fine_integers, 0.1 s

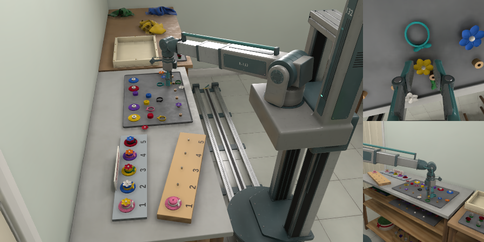R 473 -559 29, 0 0 -100, -30 -95 0, 33. Base. Camera 602 1054 944, -10 -80 -59, -99 13 0
47301,-55852,2898,-31053,4760,-9,3253,0,0,0

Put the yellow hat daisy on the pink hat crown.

47313,-55753,4548,-31052,4759,-10,21,0,0,0
